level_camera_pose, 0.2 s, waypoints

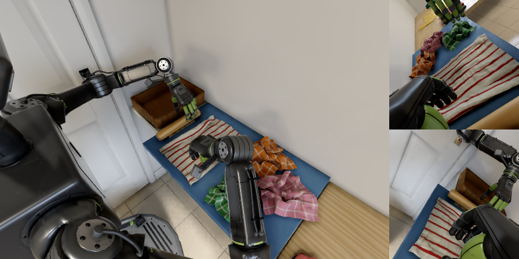R -8 539 370, -7 99 10, -60 -12 79, 34, tips 15 22 125, 21 71 125, 4 72 125, -13 72 122, -28 74 109. L -79 574 653, 0 100 1, -67 -1 74, 62, tips 15 -8 124, 21 -85 125, 4 -85 125, -13 -85 122, -28 -88 109. Base. Camera 669, -3 72 69, 100 4 0
R498635343493599510440488579034t500500500i500500500m500500500r500500500l500500500 L480643413500600501433499574062t500500500i500500500m500500500r500500500l500500500 B500500500

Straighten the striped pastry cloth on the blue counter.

R495635344493599509440489579034 L479643414499600500432499574062
